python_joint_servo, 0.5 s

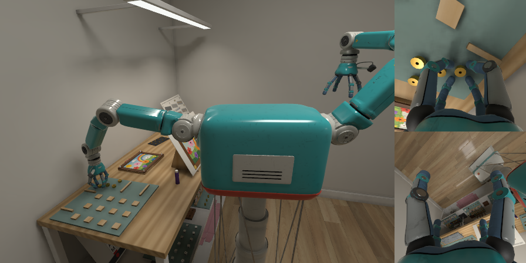R joints 18 146 1 107 -31 93 105, 278 -394 465, 0 0 -100, 0 100 0, 126, tips 0 -73 123, 72 0 123, 0 72 123, -72 0 123. L joints -3 106 -69 70 -27 41 89, 105 782 25, -1 0 -100, -89 45 1, 34, tips 0 24 123, 23 0 123, 0 -24 123, -23 0 123. Torso joints 521. Base. Camera -747 111 654, 93 15 -35, 14 -99 -4
right.servo_j([0.308, 2.550, 0.019, 1.862, -0.544, 1.620, 1.838])
right.gripper.move(0.126)
right.move_thumb(0.000, -0.073, 0.123)
right.move_index(0.072, 0.000, 0.123)
right.move_middle(0.000, 0.072, 0.123)
right.move_ring(-0.072, 0.000, 0.123)
left.servo_j([-0.058, 1.857, -1.203, 1.214, -0.466, 0.713, 1.560])
left.gripper.move(0.034)
left.move_thumb(0.000, 0.024, 0.123)
left.move_index(0.023, 0.000, 0.123)
left.move_middle(0.000, -0.024, 0.123)
left.move_ring(-0.023, 0.000, 0.123)
torso.move(0.521)
base.move(0.000, 0.000, 0.000)

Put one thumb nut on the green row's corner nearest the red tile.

left.servo_j([-0.058, 1.858, -1.204, 1.215, -0.465, 0.712, 1.561])
left.gripper.move(0.022)
left.move_thumb(0.000, 0.017, 0.123)
left.move_index(0.016, 0.000, 0.124)
left.move_middle(0.000, -0.017, 0.123)
left.move_ring(-0.017, 0.000, 0.123)
